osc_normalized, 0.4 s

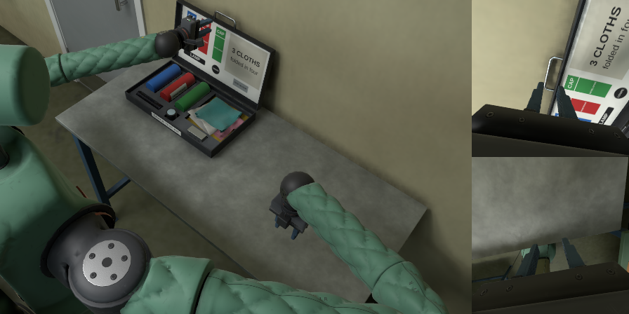R 548 -321 200, -1 1 -100, 0 -100 -1, 46. L 956 344 343, 99 0 -17, -17 0 -99, 26. Base. Camera -34 -569 1317, 49 37 -79, 64 -77 3

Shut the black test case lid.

[0.000, 0.000, 0.000, 0.000, 0.000, 0.000, 0.17, 0.144, 0.000, -0.005, -0.001, -0.034, 0.011, 0.59, 0.000, 0.000, 0.000]
